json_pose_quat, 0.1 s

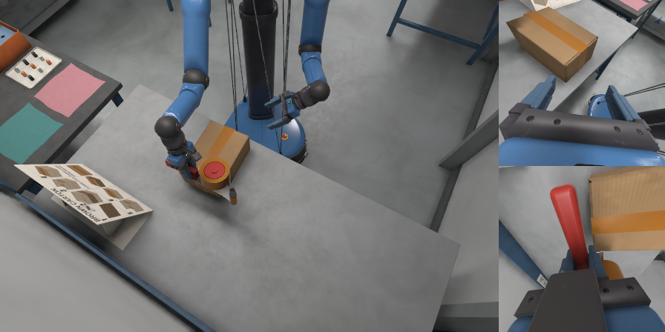R 665 -276 212, 26 13 -96, -88 45 -18, 26. L 411 25 177, 3 -81 -59, -100 -4 0, 94. Base. Camera 1139 -26 1239, -43 -3 -90, 3 100 -5
{"right": {"position": [0.665, -0.276, 0.212], "rotation": [0.145, -0.524, 0.839, -0.014], "gripper": 0.026}, "left": {"position": [0.411, 0.025, 0.177], "rotation": [0.314, 0.643, -0.617, 0.328], "gripper": 0.094}, "base": [0.000, 0.000, 0.000]}

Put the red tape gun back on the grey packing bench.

{"right": {"position": [0.665, -0.276, 0.214], "rotation": [0.149, -0.523, 0.839, -0.011], "gripper": 0.000}, "base": [0.026, 0.006, 0.010]}
